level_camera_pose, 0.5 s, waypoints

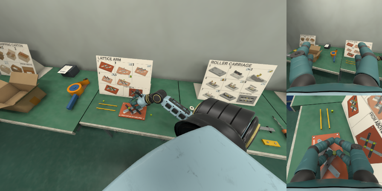R -75 555 381, -75 62 23, 29 0 96, 0, tips 19 -6 131, 19 7 131, -19 12 132, -19 -12 131. L -496 88 -54, -9 7 99, 100 1 9, 112, tips 19 66 131, 19 -66 131, -19 -66 131, -19 66 131. Base. Head -38 51. Camera 628, 0 78 63, 100 0 0
R481639345425562523529500596000t500500500i500500500m500500500r500500500 L376522237491507599600501509112t500500500i500500500m500500500r500500500 B500500500 E500500

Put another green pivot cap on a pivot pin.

R481640345425562523529500596000t500502498i500497498m500493498r500507498
